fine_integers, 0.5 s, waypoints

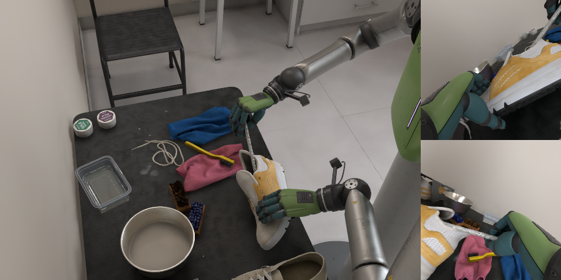R 490 -101 118, 34 48 -81, 74 39 55, 0, tips 15 42 124, 21 51 125, 4 49 125, -12 51 122, -28 53 109. L 379 133 75, 45 1 -89, -89 -9 -45, 74, tips 15 2 126, 20 -89 126, 4 -85 126, -13 -83 122, -28 -85 109. Camera 462 805 1101, 9 -66 -75, -99 -13 0
48965,-10104,11849,13988,25610,9484,0,1480,4248,12382,2144,5083,12544,404,4932,12505,-1239,5138,12192,-2798,5268,10934,37948,13254,7466,-20563,18677,-4737,7401,1524,154,12559,2022,-8948,12613,375,-8546,12619,-1293,-8344,12237,-2777,-8496,10886

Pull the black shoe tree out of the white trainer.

49295,-10156,11813,14202,26151,9169,0,1471,4341,12311,2108,4887,12464,462,4900,12470,-1249,5047,12109,-2707,5330,10938,38235,13550,6947,-20525,18587,-4737,5924,1372,-2192,12759,1957,-6940,12518,464,-7224,12383,-1315,-7745,12180,-2785,-8497,10885
